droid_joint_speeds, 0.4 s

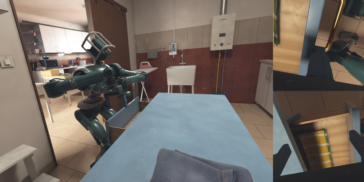R joints 93 76 -80 120 -90 93 -46, 403 -329 879, 17 1 -99, -99 -1 -17, 110. L joints 80 7 -91 113 79 -94 16, 296 -43 762, 2 2 -100, -100 -1 -2, 0. Torso joints 244. Base. Camera 848 -990 1172, -41 88 -25, 91 40 -8

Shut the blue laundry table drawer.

[0.00, 0.00, 0.00, 0.00, 0.00, 0.00, 0.00, 0.00, 0.08, -0.02, -0.10, -0.01, -0.29, 0.01, 0.02, 1.00, 0.000, 0.000, 0.000, 0.000]
